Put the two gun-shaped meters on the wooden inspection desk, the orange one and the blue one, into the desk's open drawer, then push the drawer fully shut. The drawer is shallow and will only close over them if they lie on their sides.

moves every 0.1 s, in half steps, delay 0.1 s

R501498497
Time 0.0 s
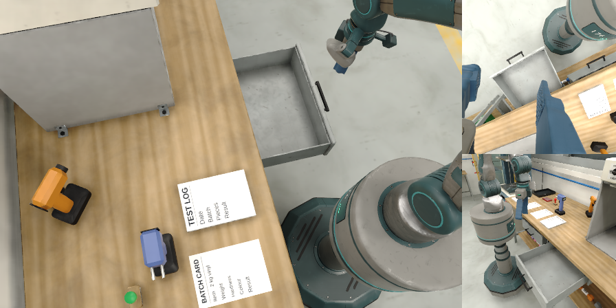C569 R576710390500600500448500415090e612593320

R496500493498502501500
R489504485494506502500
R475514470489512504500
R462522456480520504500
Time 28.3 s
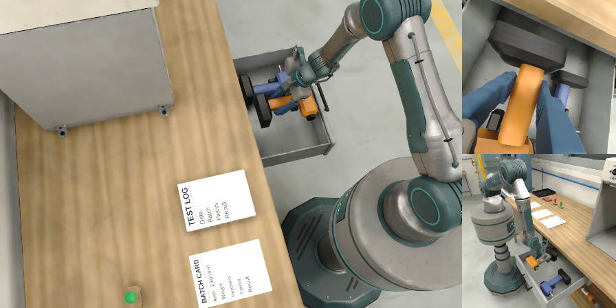C569 R544805414450586495476491597040e587661391

R496582493
R498554494500500500500
R499528496
R499516498
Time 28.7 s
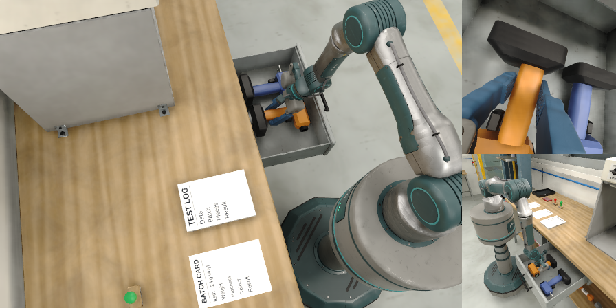C569 R543822413448585495477492597040e585675394

hold
R501500496
hold
hold
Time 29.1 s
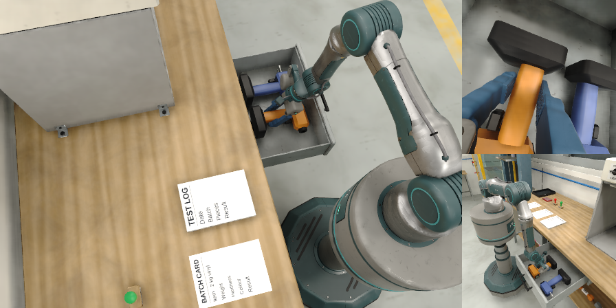C569 R543823413448586495477492597040e585676395

hold
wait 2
R496496495
hold
hold
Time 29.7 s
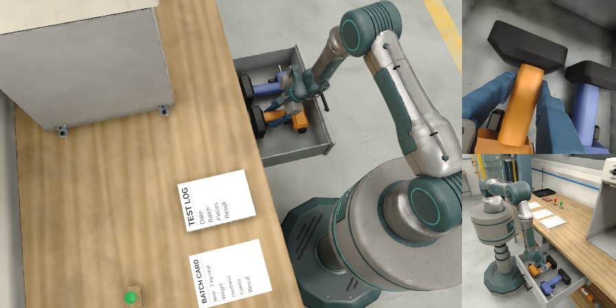C569 R542824413448586495477492597040e585676394

hold
hold
R501500497
R501504497
R501508497
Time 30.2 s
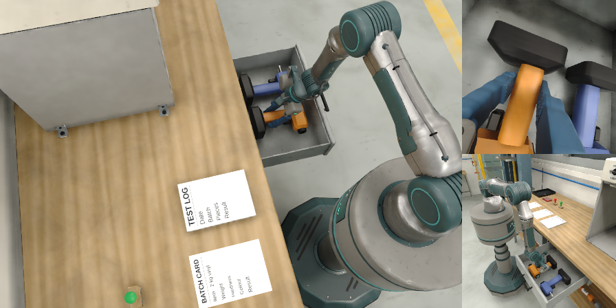C569 R542824413448586495477492597040e585677395

R499508498
R501508497
R501508497
R501508497
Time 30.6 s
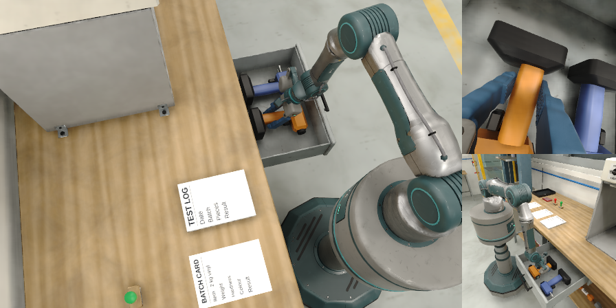C569 R542827413448585495477492597040e584679395

R501508497
R501494497
hold
hold
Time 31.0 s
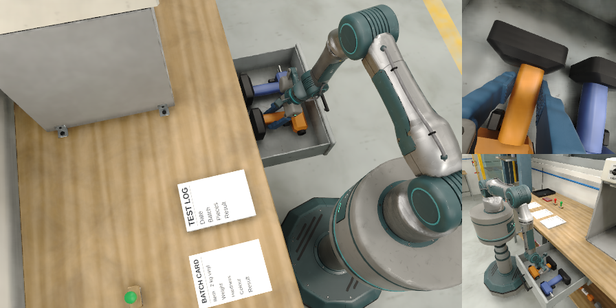C569 R542827413448585495477492597040e584679395

hold
hold
hold
R501498497500500500519
hold
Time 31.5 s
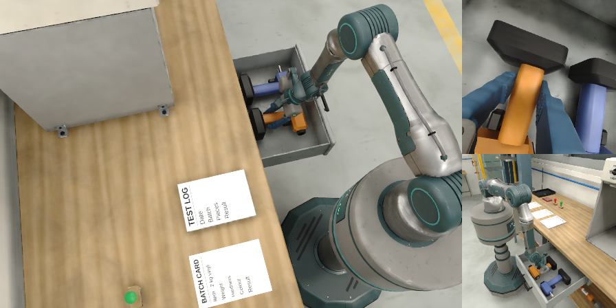C569 R542827413448585495477492597040e584679395

hold
hold
R499496498
hold
hold
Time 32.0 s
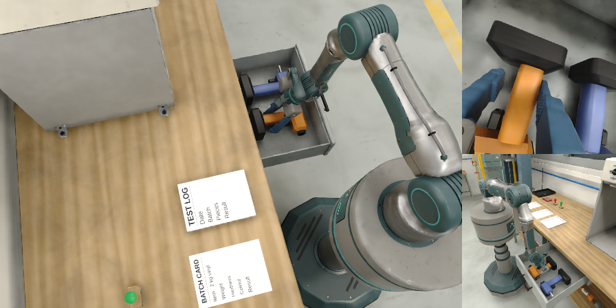C569 R542827413448586495477492597059e584679395

hold
R501494497
R504488501
R513474502
R523456505
R525426504499500503500
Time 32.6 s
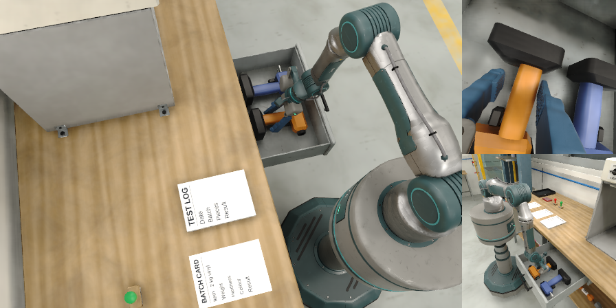C569 R544824414449586495477492597059e587674395

R518396504494502506500
R530390509493504511500
R563406519492502513500
R594428528492498513500
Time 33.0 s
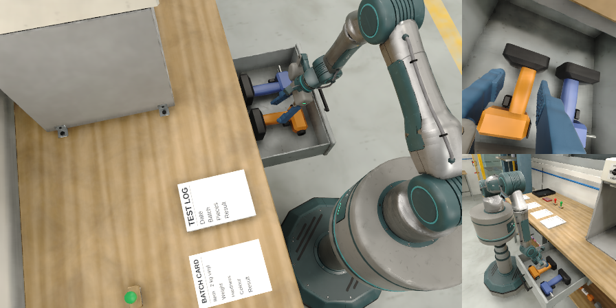C569 R550804416444583494480494598059e597658394

R606438534492496513500
R610450533494496513500
R616462533494498513500
R618486530493498511500
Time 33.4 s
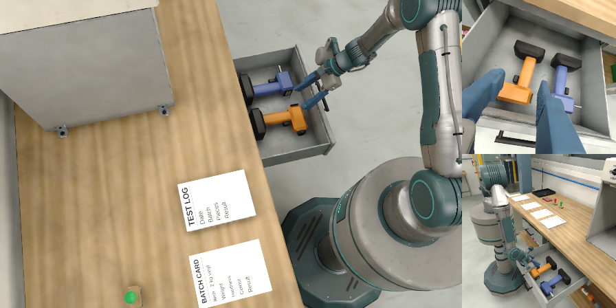C569 R575792424436576488478497598059e618654395

R616512526494498508500
R602540521496498508500
R578564512496498508500
R546572504496498506500
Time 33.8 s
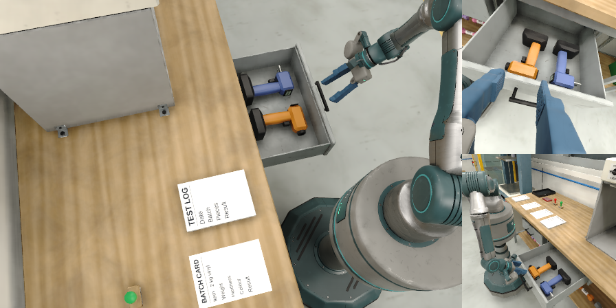C569 R594797429432571485477499597059e635667398

R518568498497500503500
R503550497
R496532495
R495514497
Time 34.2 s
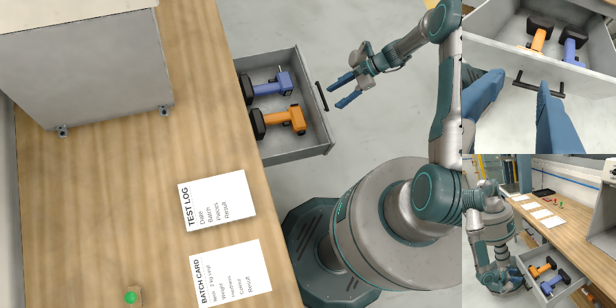C569 R598810429430569483477500597059e638679400

hold
hold
hold
R495498497500500500460
R488498496500500500460
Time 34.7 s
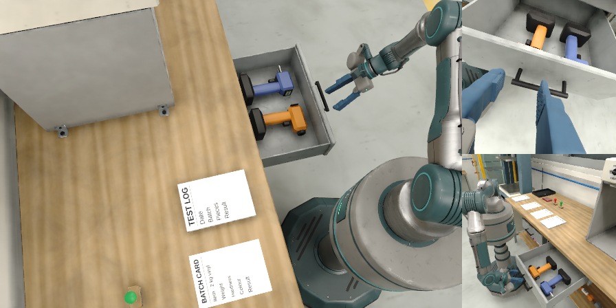C569 R597811429430570483477500597059e637679400

R478498492500500500460
R472496491500500500460
R466496488500500500472
R463496489
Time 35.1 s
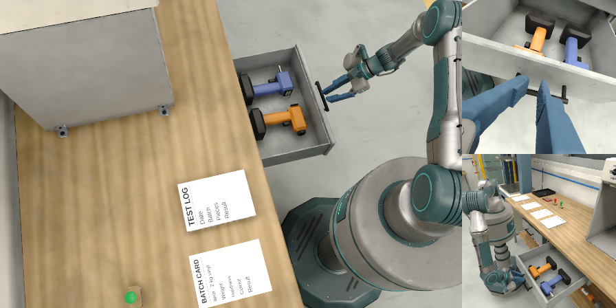C569 R592811427430570483477500597018e633678401

R460498488
R456498487
R442498484
R428498480
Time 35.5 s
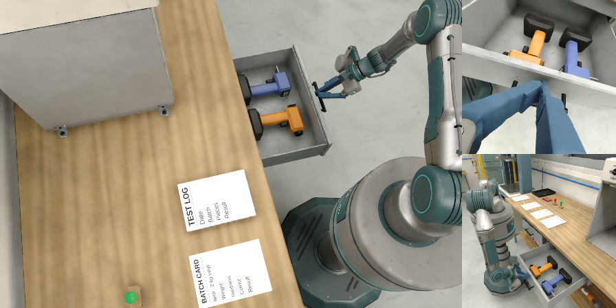C569 R584811426430570483477500597000e626677401

R418498477
R414496476
R412496477
R412496477
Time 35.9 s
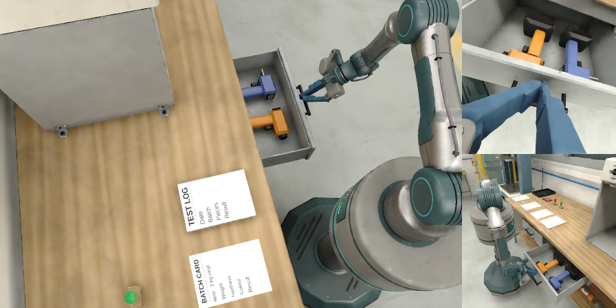C569 R567811421430570483477500597000e613676401

R412496477
R412496477
R412496477
R414496476
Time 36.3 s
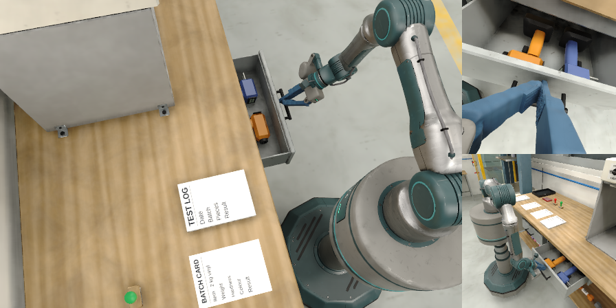C569 R549811417430570483477500597000e599675399

R415496478
R419496479
R428498480
R437498483
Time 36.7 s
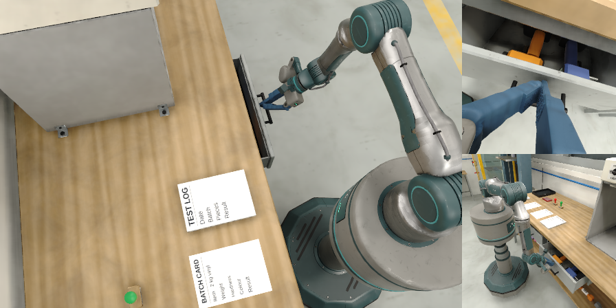C569 R532811413430570483477500597000e586676395

R451498485
R462496487
R474496492
R483496493
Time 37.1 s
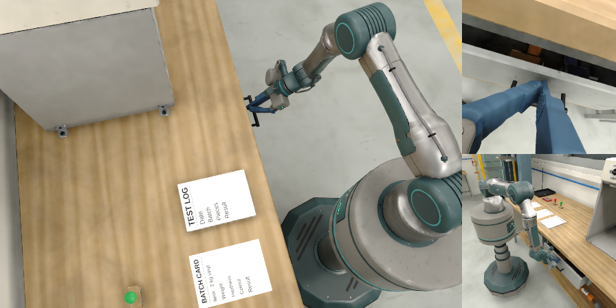C569 R522811410430570483477501597000e580676393

hold
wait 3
R499496498
R497496497
R495496497
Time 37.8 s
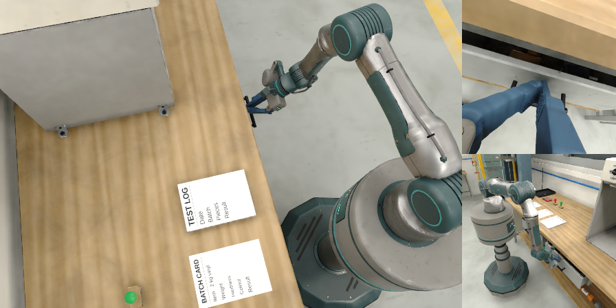C569 R520811410430570483477501597000e579676392

R492496496
hold
R495498497
R495498497
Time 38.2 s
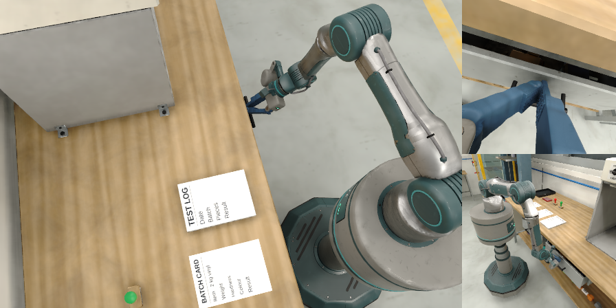C569 R519811410430570483477500597000e579676392

R492498496
hold
R495498497
R495498497
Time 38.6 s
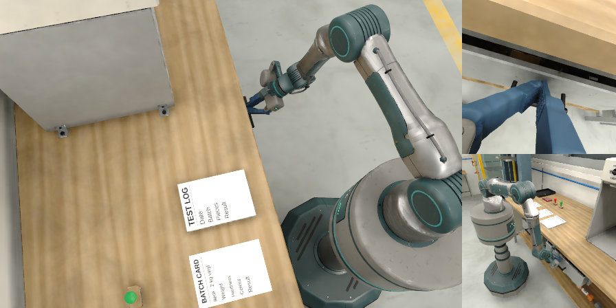C569 R518811410430570483477500597000e578676392

R492498496
hold
R495498497
R495498497
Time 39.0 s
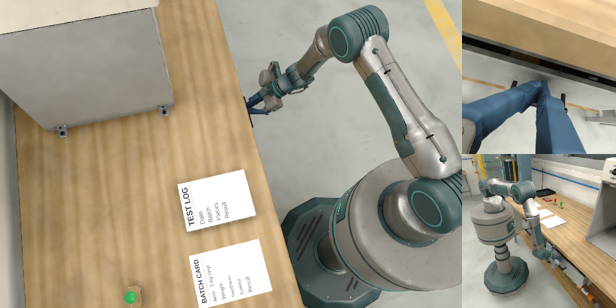C569 R517811409430570483477500597000e577677391

R492498496
hold
R494496496
R492496496
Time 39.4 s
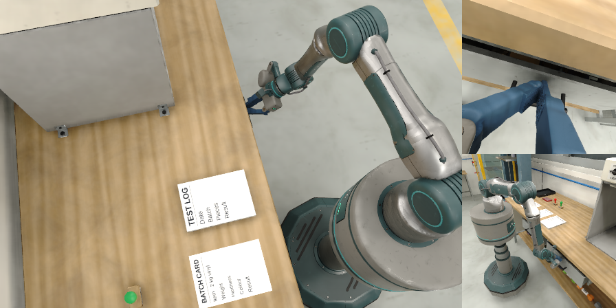C569 R517811409430570483477501597000e577677391

R491496497
R490496495
R499498498
hold
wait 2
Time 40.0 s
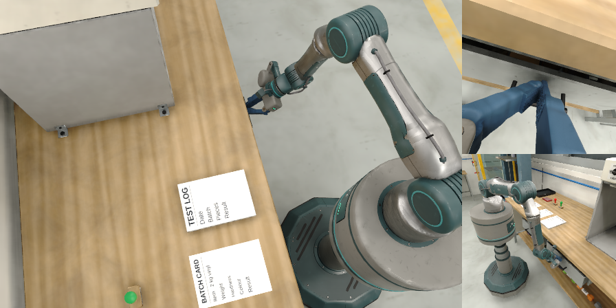C569 R517811409430570483477500597000e577677391

hold
R499496496
R504496499500500500540
R515494501501500502540
R534488506501500502540
R556478511500500500540
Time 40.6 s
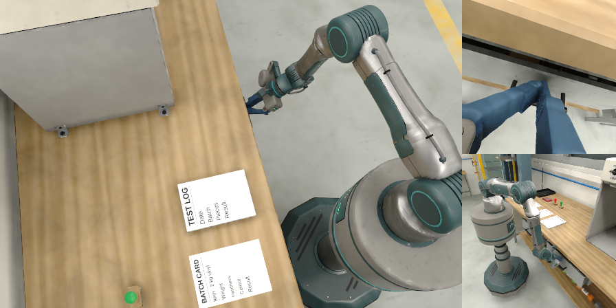C569 R519811410430569483477500597007e579676392

R573466516500500500540
R577456516500500500540
R573446516500498500536
R563438513
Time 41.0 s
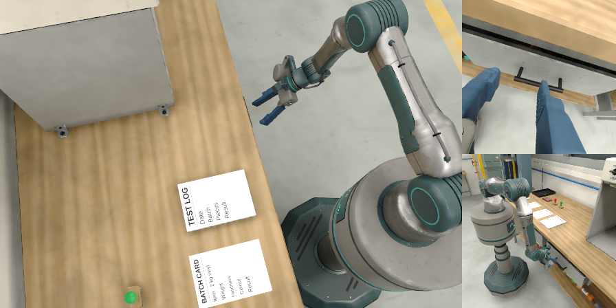C569 R535802414430569483477500597090e591667395

R549436509
R533442504499500498500
R520456502
R511470501
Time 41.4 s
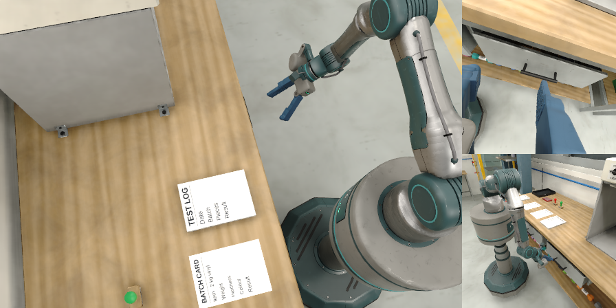C569 R542792415430570483477500597090e597657393

R506482500
R501490497
hold
hold
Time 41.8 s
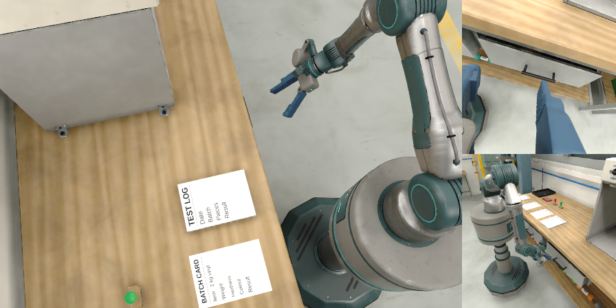C569 R543789416430570483477500597090e598655393

hold
hold
hold
hold
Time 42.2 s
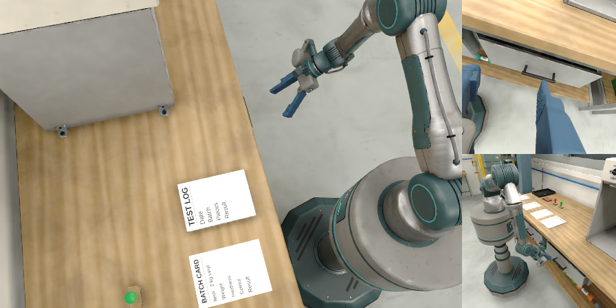C569 R543789416430570483477500597090e598655393

hold
hold
hold
hold
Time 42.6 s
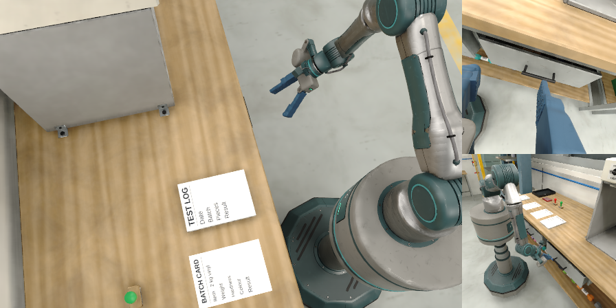C569 R543789416430570483477500597090e598655393

hold
hold
hold
hold
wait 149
done
